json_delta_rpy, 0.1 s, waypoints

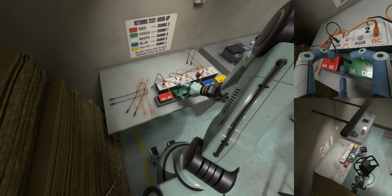R 374 -153 964, 73 50 -48, -14 -57 -81, 40, tips 0 -28 133, 24 14 133, -24 14 133. Base. Camera 39 189 1503, 51 -17 -85, -31 -95 0

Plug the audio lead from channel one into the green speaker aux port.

{"arm": {"position": {"x": 2.6, "y": -1.7, "z": 7.0}, "rotation": {"roll": 1.0, "pitch": 1.3, "yaw": -0.8}, "grip": 0.29, "thumb": {"thumb_x": 0.0, "thumb_y": -0.2, "thumb_z": -0.3}, "index": {"index_x": -0.1, "index_y": -0.2, "index_z": 0.1}, "middle": {"middle_x": 0.6, "middle_y": -0.3, "middle_z": -0.4}}, "base": {"forward": -0.4, "left": 0.7, "turn_left": 0.0}}
